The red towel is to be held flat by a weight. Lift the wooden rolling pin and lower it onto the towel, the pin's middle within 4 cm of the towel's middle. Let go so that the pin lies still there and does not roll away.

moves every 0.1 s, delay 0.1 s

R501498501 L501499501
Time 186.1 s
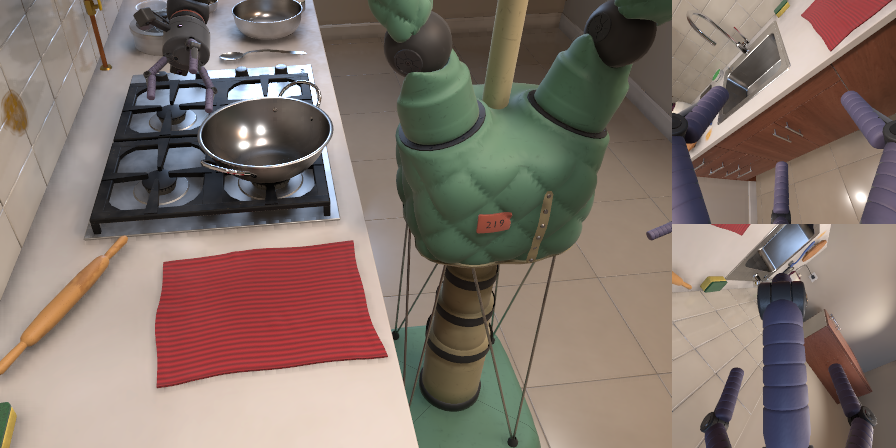C540 R434623486508536407599491505102e479536512 L609635397407533482489523597102e668548463

R499499499502499501500
R495499495505498503500
R487501485510496507500
R478504474515495510500
R472508465519494512500
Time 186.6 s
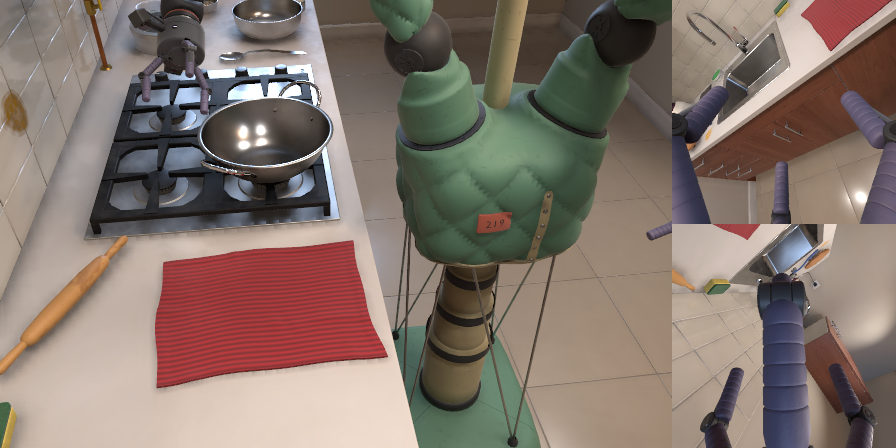C540 R432623483509542410600494507102e479535510 L609635397407533482489523597102e668548463

R468511461521493513500
R467514461521493514500 L501498502
R467518461522493514500 L501498502
R468522462522493514500
R468524463522493514500
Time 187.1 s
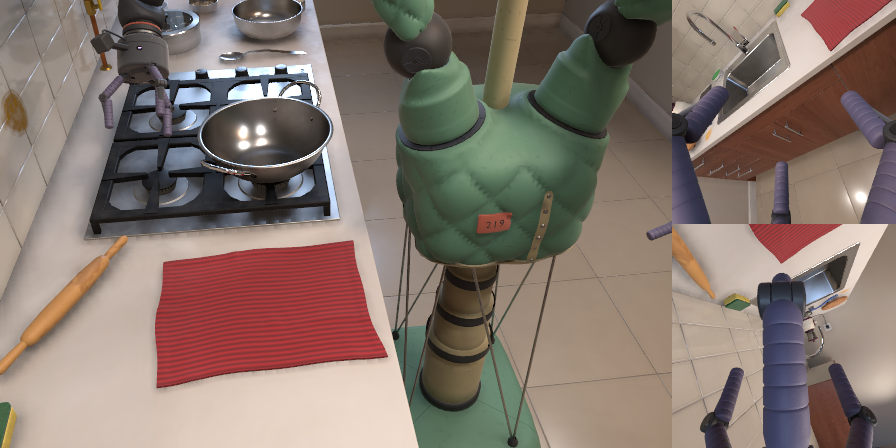C540 R420629468508567426598508518102e481533503 L609635397407533482489523597102e668547464

R469526463522493514500
R470528464521493515500
R471531465521493515500
R472533467521493515500
R472534468522493515500
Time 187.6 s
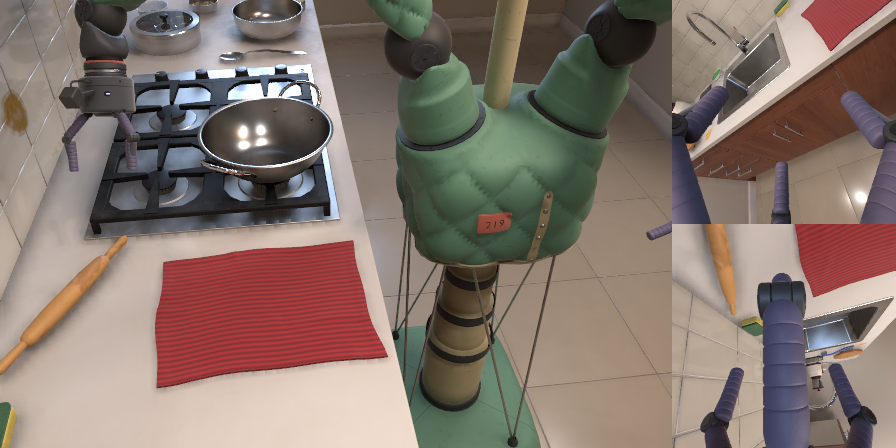C540 R408640455502585447594517530102e477536496 L609635397407533482489523597102e668547464

R472536469522493515500
R473538470522492515500
R474540472521492514500
R475541474521492514500
R475543477521493514500
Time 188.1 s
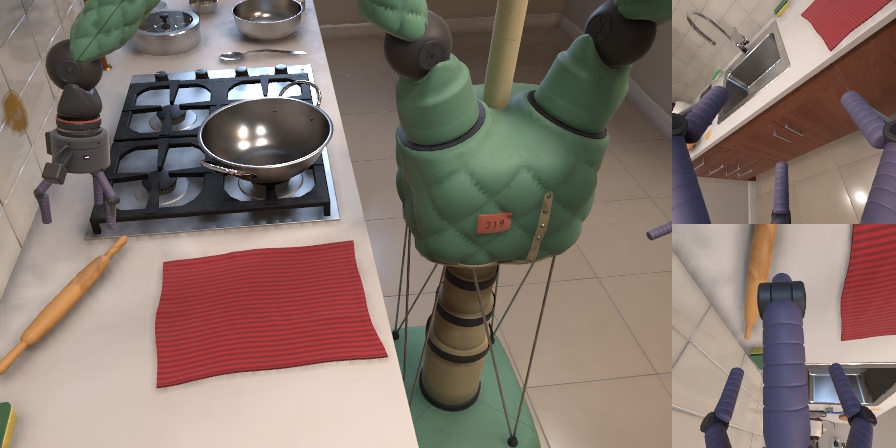C540 R397655442489596473586522546102e469544486 L609635397407533482489523597102e668547464

R477543481522493515500
R479541486522493515500
R483534491519493514500
R488525496515494511500
R493515500510496508500
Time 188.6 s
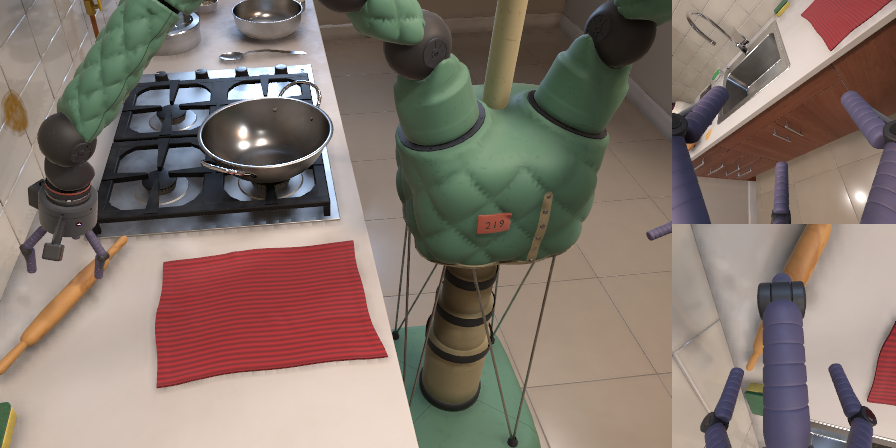C540 R388671435473596499577521561102e462558473 L609635397407533482489523597102e668547464

R497507502506498505500
hold
hold
hold
R500498502
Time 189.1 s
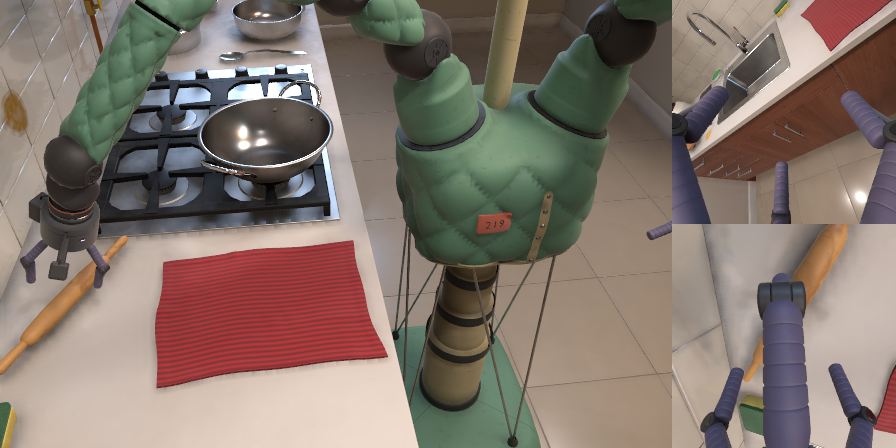C540 R386676434467594507573521565102e462562470 L609635397407533482489523597102e668547464

R500498502500500500493
R497504502
R493514503500500500483
R489525503
R486535504500500500484
R487534504
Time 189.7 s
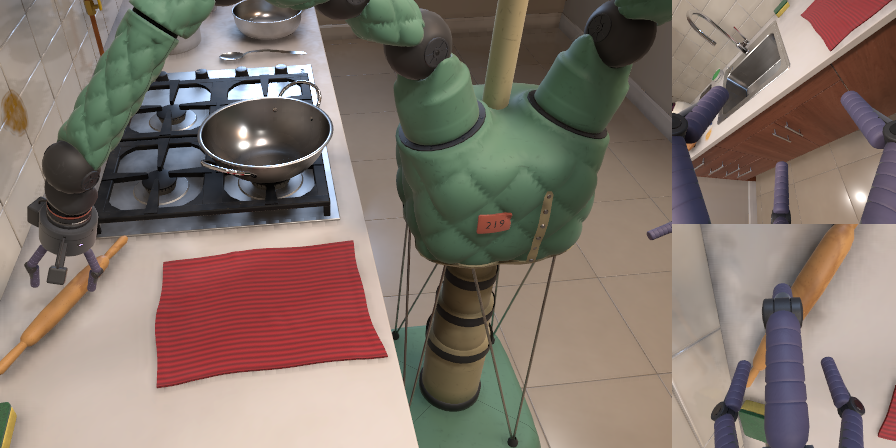C540 R385678435467594507573521565086e460566469 L609635397407533482489523597102e668547464

R490528504
R493517503
R497509502
R499504502
R500501501
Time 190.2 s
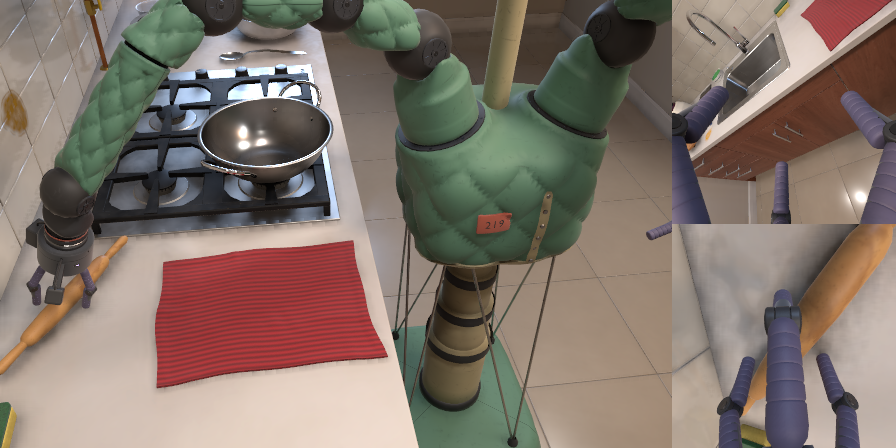C540 R380690436467594507573520565076e456575468 L609635397407533482489523597102e668547464

hold
R500499501500500500460
R501498501500500500460
R501498501500500500460
hold
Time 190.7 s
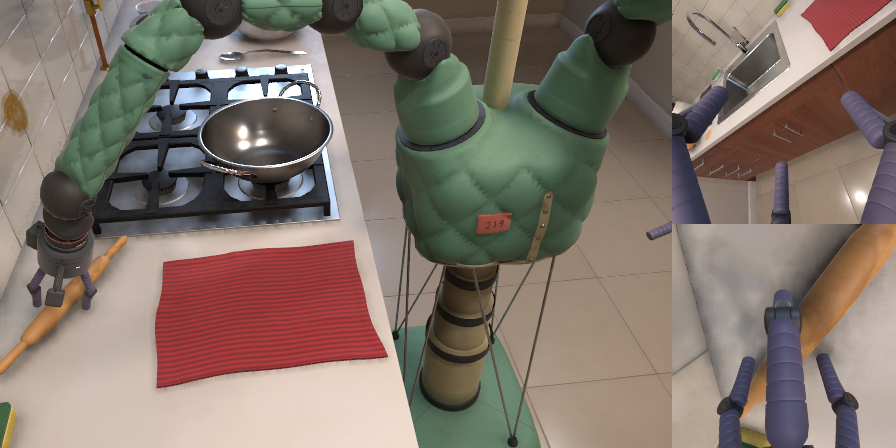C540 R380691436467594507573520565076e455576467 L609635397407533482489523597102e668547464

hold
R501498501500500500460
R501498501500500500460
R501498501500500500490
R501498501500500500490
R502489501500500500490
R503476501
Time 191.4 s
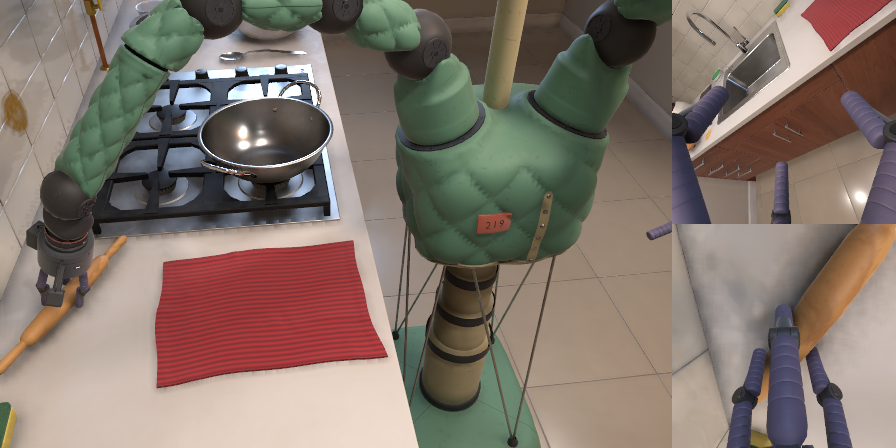C540 R380691436467594508573520565048e455576467 L609635397407533482489523597102e668547464

R509462501
R518453501
R520459501
R515472501
R507486501500501500500
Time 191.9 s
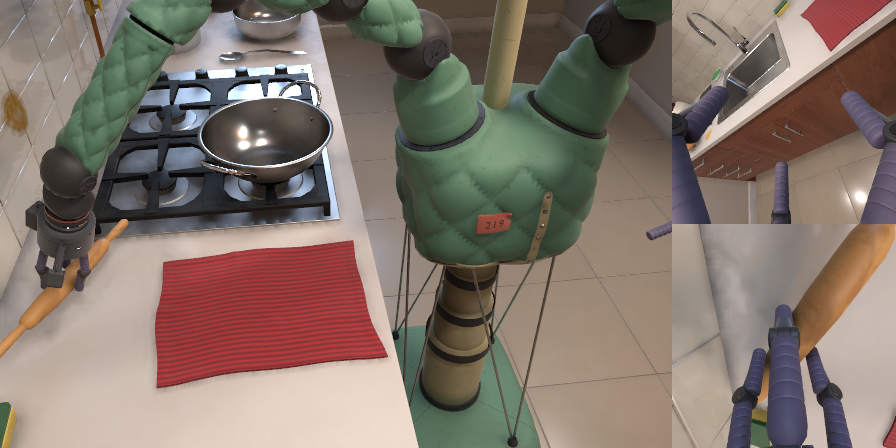C540 R384679435467594507573521565048e460565469 L609635397407533482489523597102e668547464

hold
hold
hold
hold
hold
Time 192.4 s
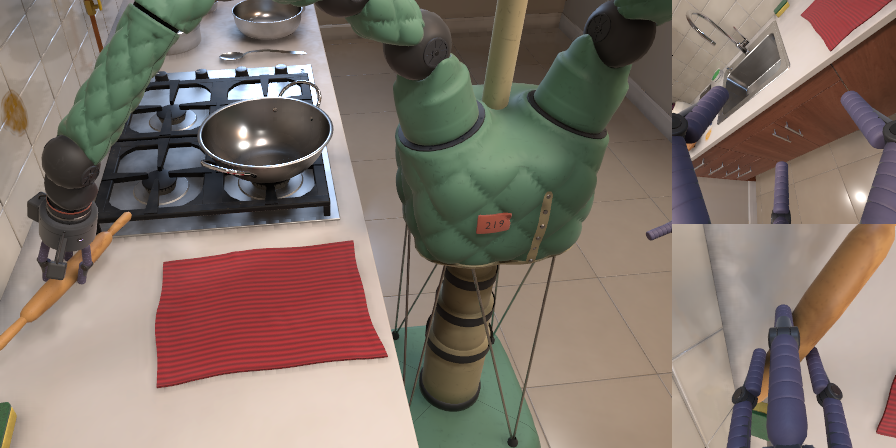C540 R385676435467594508573521565048e461563470 L608635397407533482489523597102e668547464

hold
R502496502
hold
R502495502
hold
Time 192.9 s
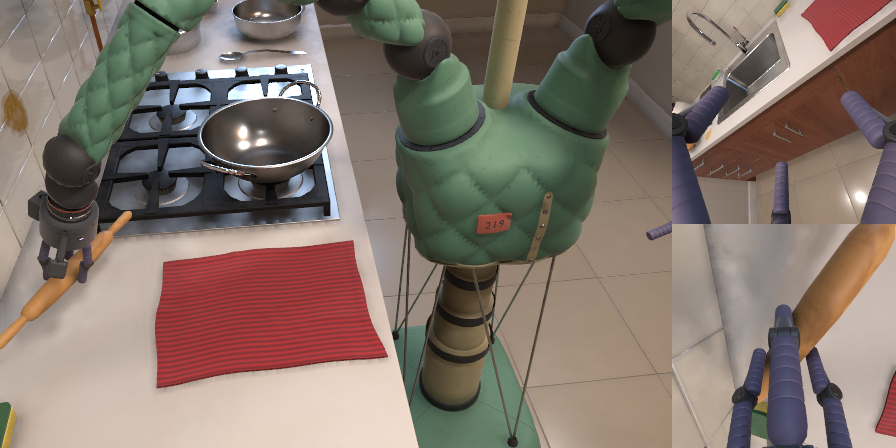C540 R386676436467594508573521565048e461562470 L609635397407533482489523597102e668547464

hold
hold
R509497501500498500500
R519496500500496500500
R537495500500494499500
R552494499500492499500
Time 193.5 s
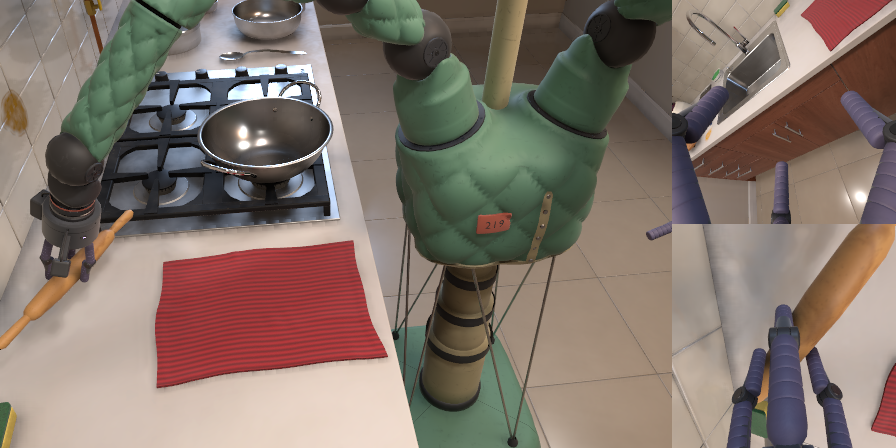C540 R388675436467594507572521566048e462561470 L608635397407533482489523597102e668547464

R563494499500490499500
R568495499500489499500
R570496499500489498500
R570497499499490498500
R570498499499490498500
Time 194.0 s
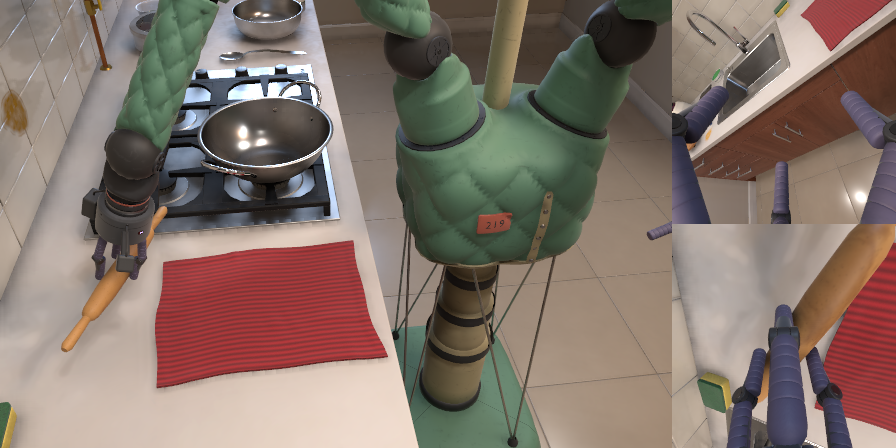C540 R410674435466594503563520575048e472550473 L609635397407533482489523597102e668547464

R570500498500490498500e525484505
R570502499500489498500e523487504
R570504499500489498500e523490504
R569506499500489498500e522494503
R569509499500489498500e522499502
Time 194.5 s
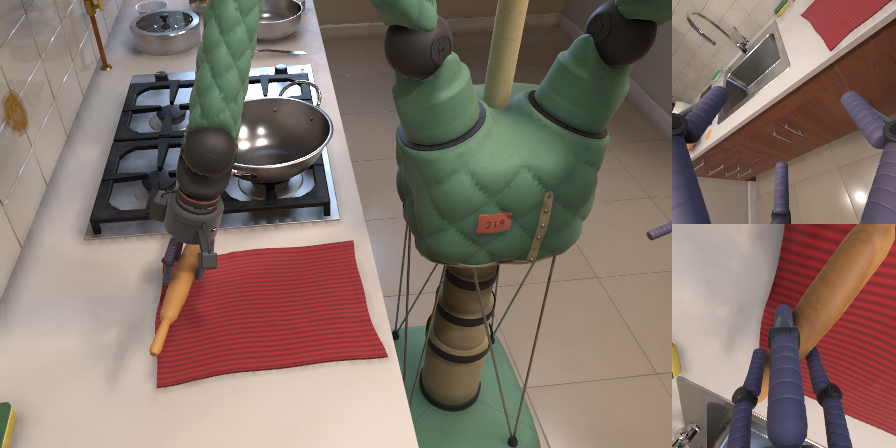C540 R434674434468595499554519582048e482544476 L609635397407533482489523597102e668547464

R566515499500489499500e520506499
R561522499499489499500e517512497
R548528499499490499500
R534530500499490498500
R520526500499491498500e504522496
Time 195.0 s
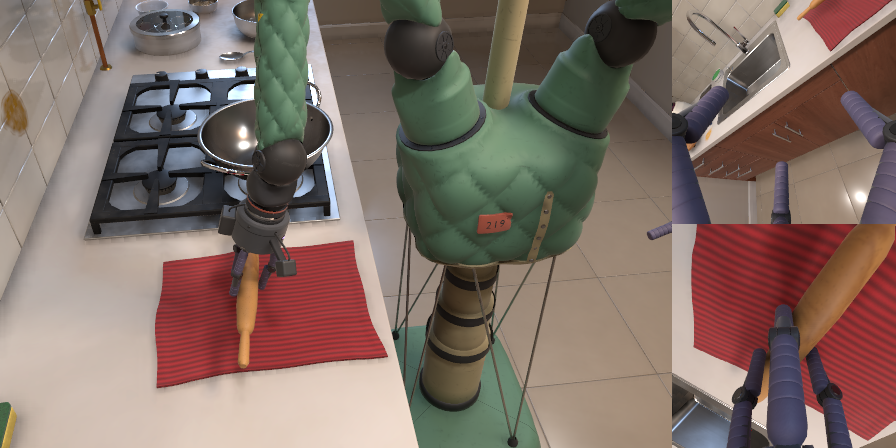C540 R462681432470595493540519590048e490546476 L609635397407533482489523597102e668547464

R510519501500493499500e503517498
R504511501e504512501
R502506502500498500500
R501503501
hold
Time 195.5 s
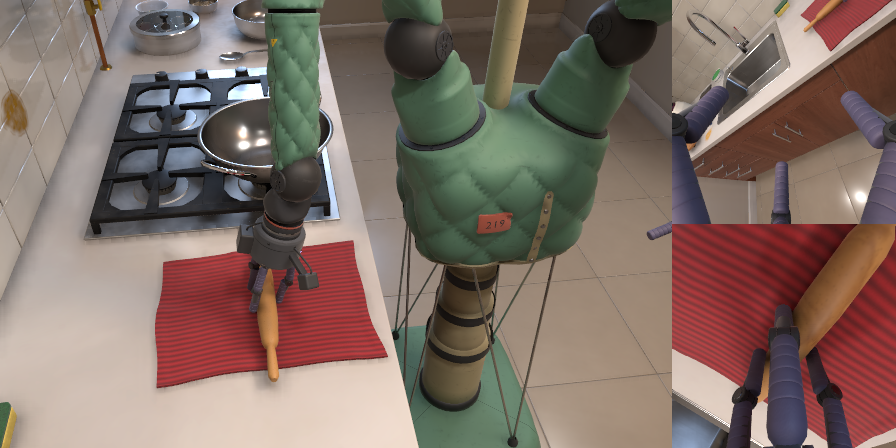C540 R467690432472596491532518593048e491552475 L609635397407533482489523597102e668547464

hold
hold
R500499501500500500520
hold
hold
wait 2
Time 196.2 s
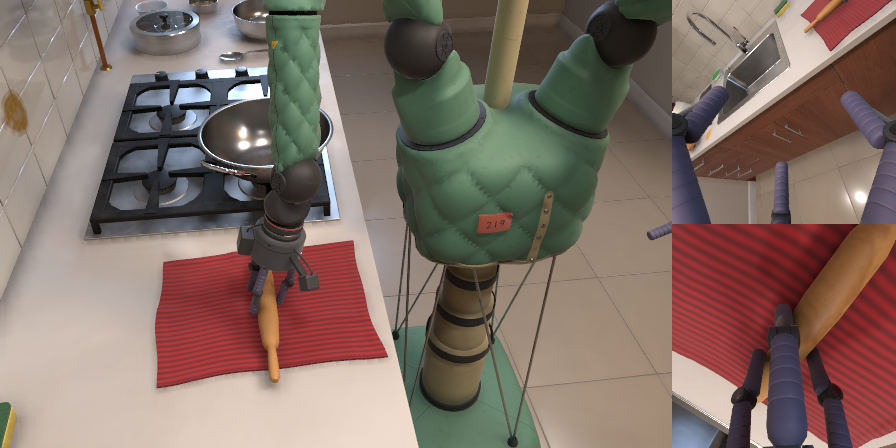C540 R467690432472596491532518593054e492553475 L609635397407533482489523597102e668547464

hold
R501497501499500500508
R503492502
R505484503500500500513
R509468504
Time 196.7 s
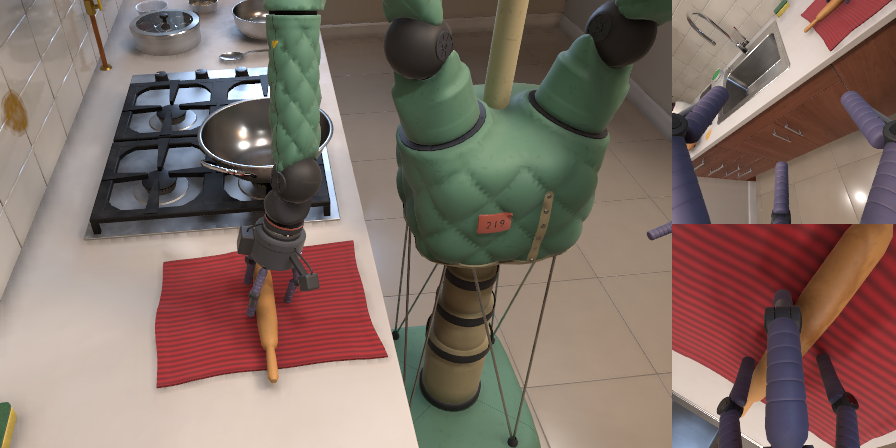C540 R467690432472596490532519593076e492553475 L609635397407533482489523597102e668547464

R512452504500500500517
R513440505
R512435505500500500508
R508443504
R505456503
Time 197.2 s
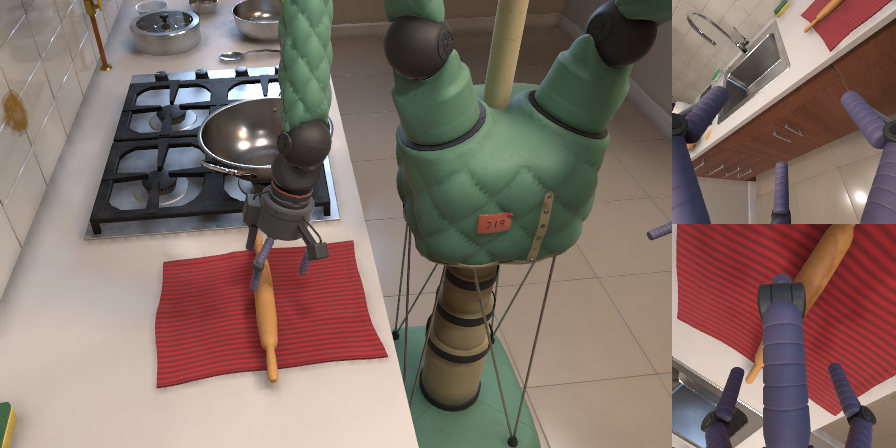C540 R471672433472595490532519593102e497539484 L609635397407533482489523597102e668547464

R502473502
hold
hold
hold
hold
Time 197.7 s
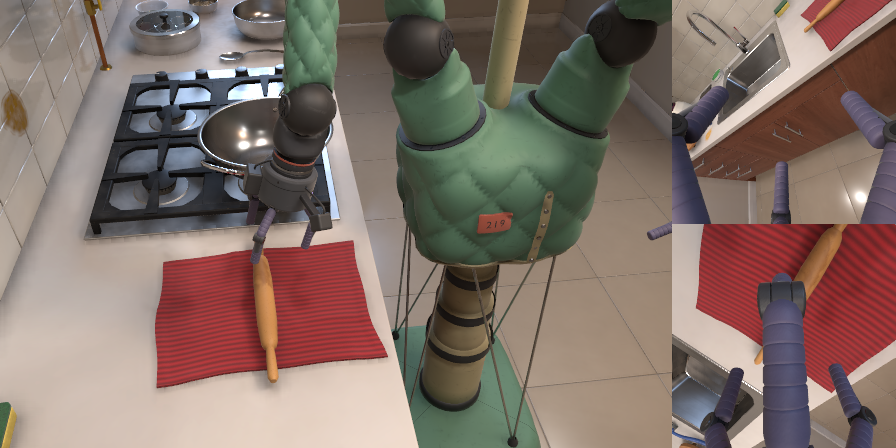C540 R472661434472595490532519593102e500532490 L609635397407533482489523597102e668547464

hold
hold
R500499501
R499500501
hold
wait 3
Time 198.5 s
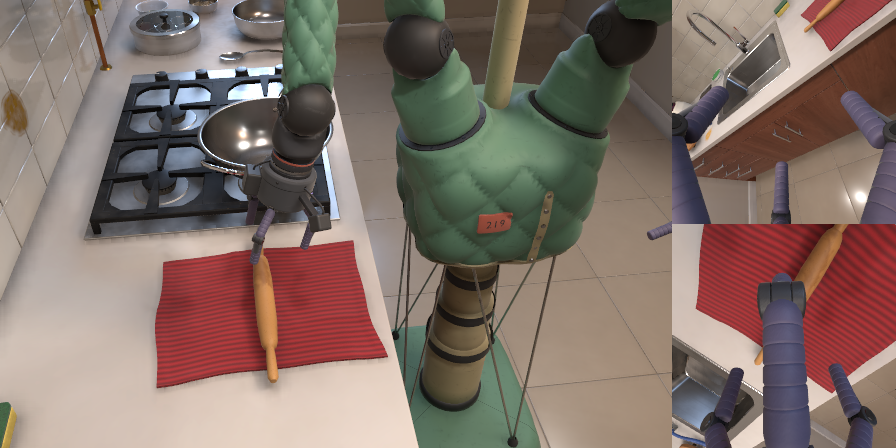C540 R472662434472596491532518593102e500532489 L609635397407533482489523597102e668547464

hold
hold
hold
hold
hold
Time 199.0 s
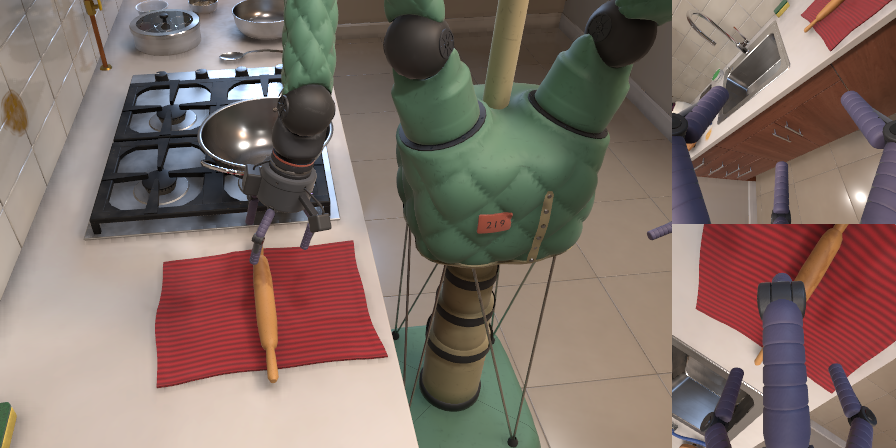C540 R472662434472596491532518593102e500532489 L609635397407533482489523597102e668547464

hold
hold
hold
hold
hold
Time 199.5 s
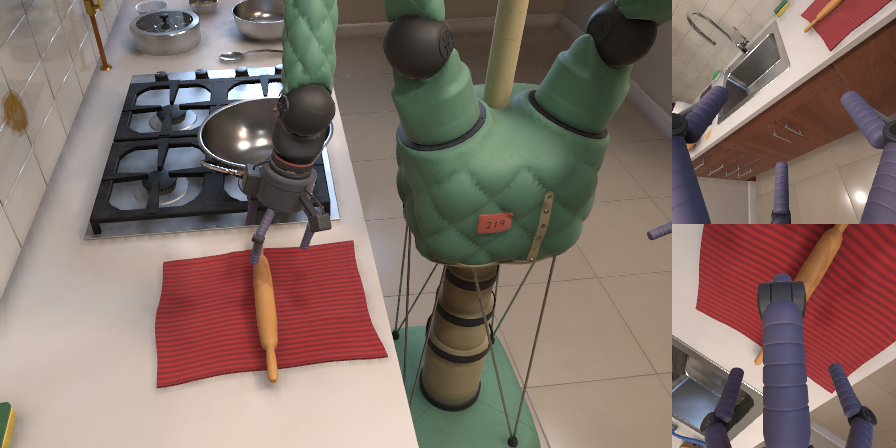C540 R472662434472596491532518593102e500532489 L609635397407533482489523597102e668547464

done
